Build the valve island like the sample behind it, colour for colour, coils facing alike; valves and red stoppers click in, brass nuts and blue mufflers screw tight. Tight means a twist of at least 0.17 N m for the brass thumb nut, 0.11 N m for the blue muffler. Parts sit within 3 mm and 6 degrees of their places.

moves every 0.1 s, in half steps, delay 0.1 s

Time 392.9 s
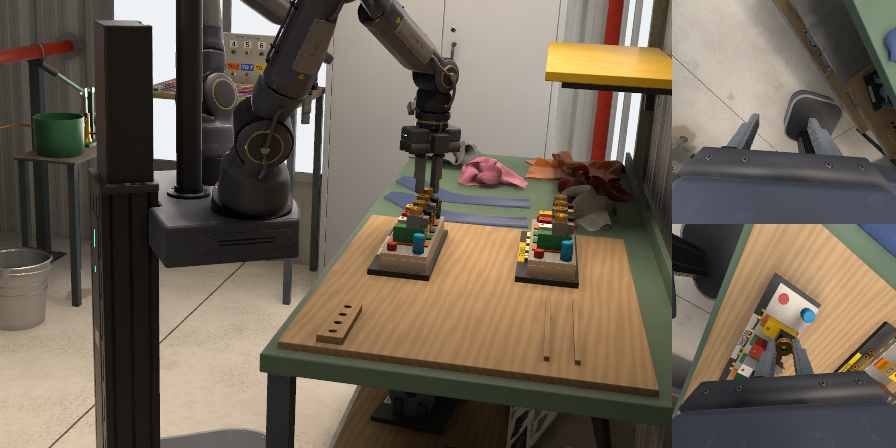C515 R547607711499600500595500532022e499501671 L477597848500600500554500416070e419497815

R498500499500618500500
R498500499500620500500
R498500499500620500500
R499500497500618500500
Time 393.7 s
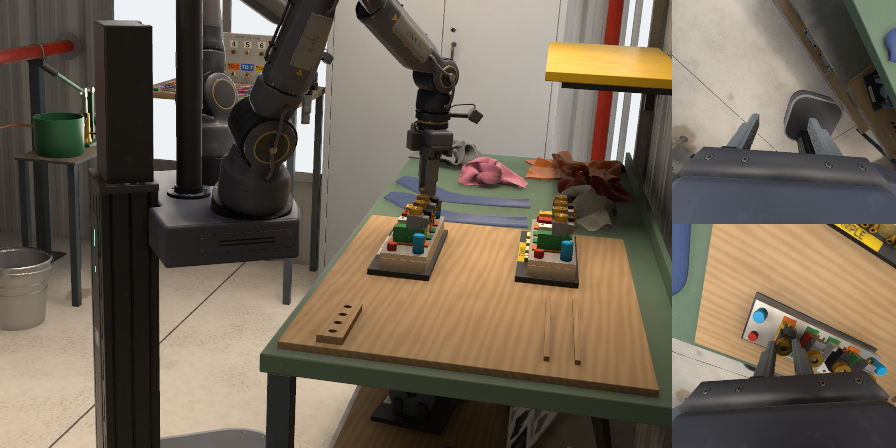C515 R547607711499600501519501402022e497499675 L477597848500600500554500416070e419497815

R497500496500618500500
R499500497500618500500
R498500499499618502500
R498500499499620502500
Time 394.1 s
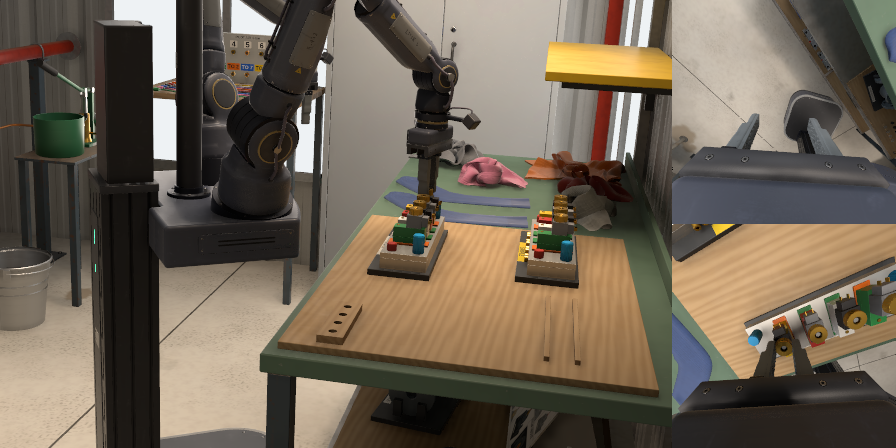C515 R547607711500600501439500420022e496498678 L477597848500600500554500416070e419497815

R498500499500618500500
R497500496500620500500
R499500497500616500500
R498500499500618500500e498498508
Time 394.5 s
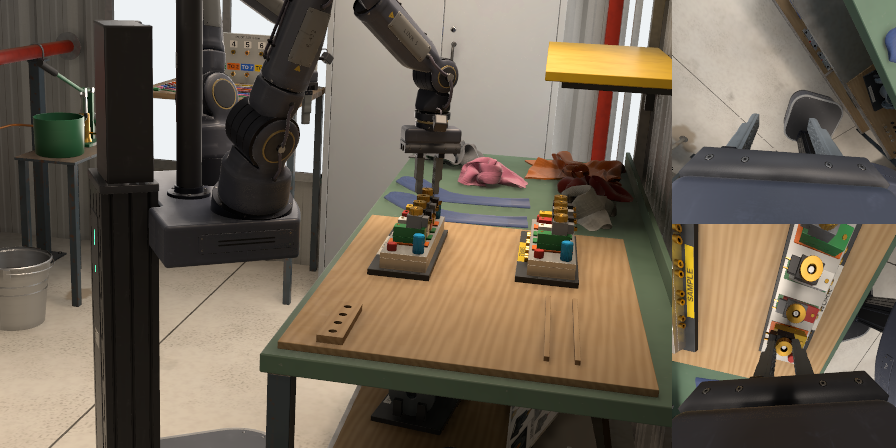C515 R547607711500600500400500494022e496497680 L477597848500600500554500416070e419497815

R498500499499606502500
R498500499499582502500
R498500499500550500500
hold
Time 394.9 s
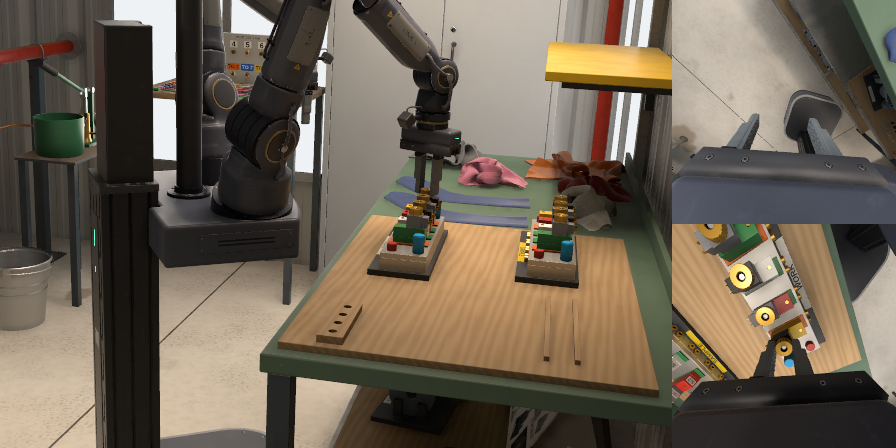C515 R547607711499600500418499558022e495497682 L477597848500600500554500416070e419497815

hold
R499500497500500500500
hold
R499500497500500500510
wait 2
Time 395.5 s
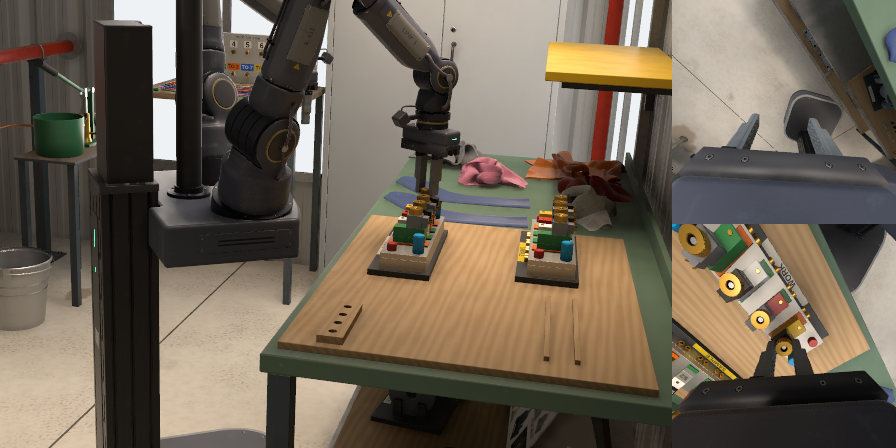C515 R547607711499600500428499570022e495497683 L477597848500600500554500416070e419497815

hold
hold
hold
R497498501500488500500
R497498501500466500500
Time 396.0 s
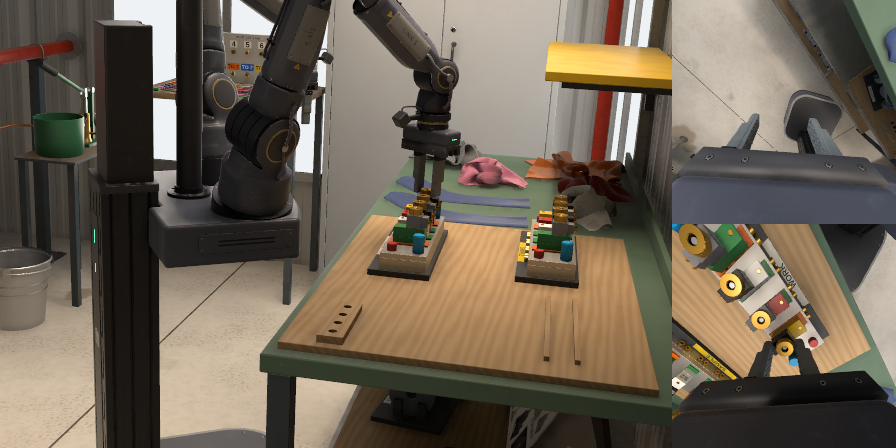C515 R547607711499600500428499570032e495497683 L477597848500600500554500416070e419497815

R498500499501436498500
R499500497501406498500
R499498497500386500500
R498498499500382500500
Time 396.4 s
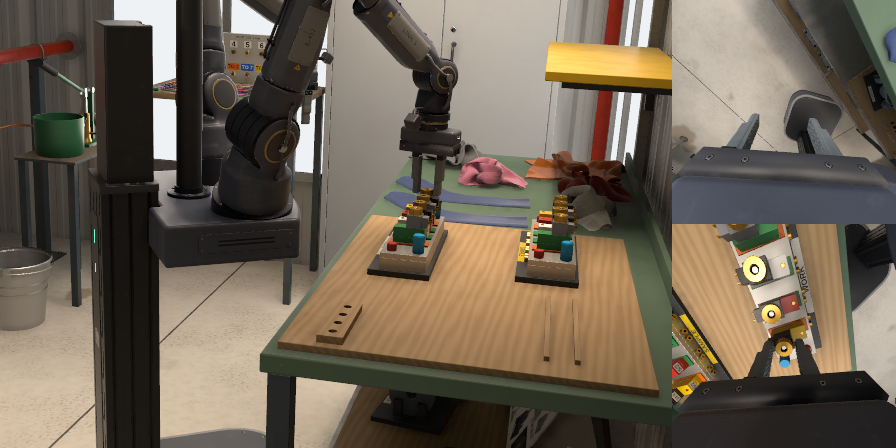C515 R547607711500600500406500534032e495497681 L477597848500600500554500416070e419497815

R498498499500382500500
R498500499500378500500
R498500499500378500500
R498498499502380501500
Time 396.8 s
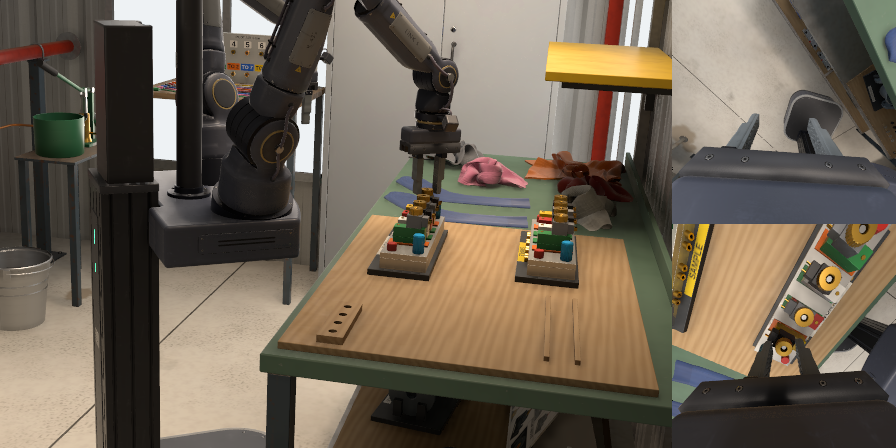C515 R547607711499600500413499452032e496498679 L477597848500600500554500416070e419497815

R498498499502382501500
R499498497501382498500
R498500499501380498500
R498500499500378500500
